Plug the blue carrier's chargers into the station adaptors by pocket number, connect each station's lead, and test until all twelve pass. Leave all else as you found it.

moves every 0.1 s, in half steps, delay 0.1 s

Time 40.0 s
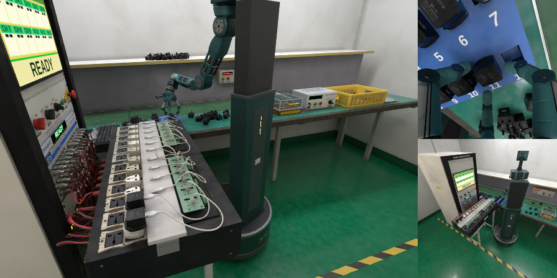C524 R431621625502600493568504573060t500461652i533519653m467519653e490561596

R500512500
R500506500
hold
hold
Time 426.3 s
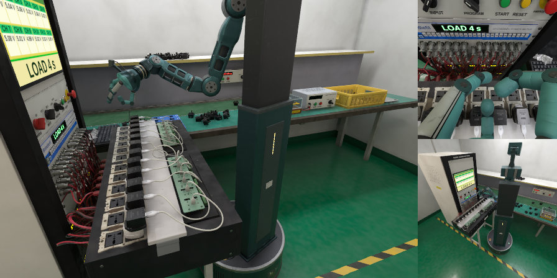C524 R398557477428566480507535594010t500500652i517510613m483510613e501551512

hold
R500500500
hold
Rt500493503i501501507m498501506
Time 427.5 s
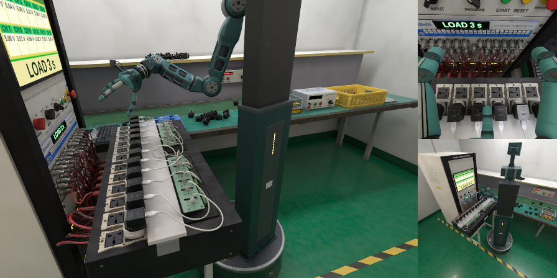C524 R398557477428567480507535594148t500416653i572542653m427542653e501551512

hold
hold
hold
hold
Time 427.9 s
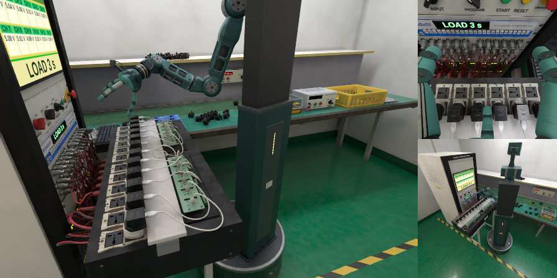C524 R398557477428567480507535594148t500415653i572542652m427542653e501551512

hold
hold
hold
hold
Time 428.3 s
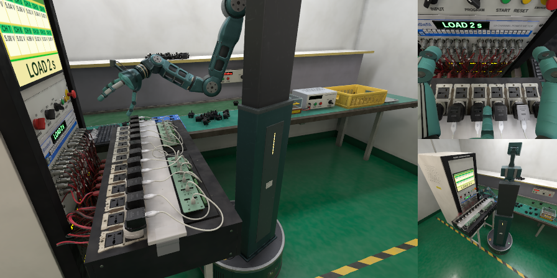C524 R398557477428567480507535594148t500415653i572542652m427542653e501551512

hold
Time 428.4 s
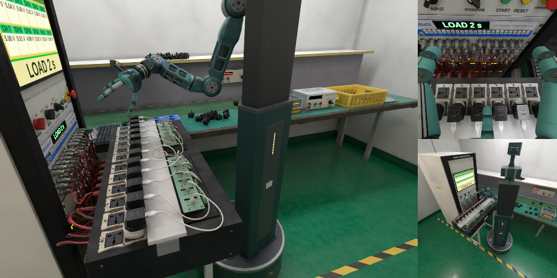C524 R398557477428567480507535594148t500415653i572542652m427542653e501551512

hold
hold
hold
hold
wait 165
done
